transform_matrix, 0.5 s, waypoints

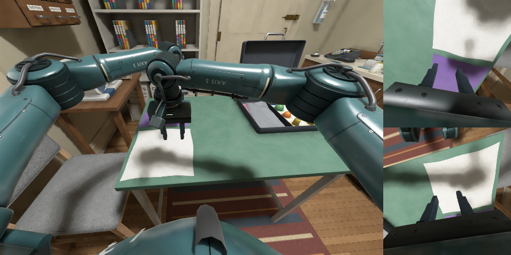R 413 96 126, 8 2 -100, -16 99 0, 44. L 589 124 124, 9 1 -100, -16 99 -1, 44. Base. Head 6 40. Camera 114 8 418, 76 8 -65, 10 -100 0
right matrix: -0.984 -0.155 0.083 0.413 -0.155 0.988 0.016 0.096 -0.084 0.003 -0.996 0.126; gripper: 0.044
left matrix: -0.982 -0.164 0.095 0.589 -0.163 0.987 0.009 0.124 -0.095 -0.007 -0.995 0.124; gripper: 0.044
base: 0.000 0.000 0.000
head: 0.098 0.701

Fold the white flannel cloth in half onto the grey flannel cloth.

right matrix: -0.988 -0.156 0.002 0.368 -0.156 0.988 0.005 0.148 -0.003 0.005 -1.000 0.049
left matrix: -0.986 -0.164 0.002 0.545 -0.164 0.986 0.000 0.177 -0.002 -0.001 -1.000 0.047
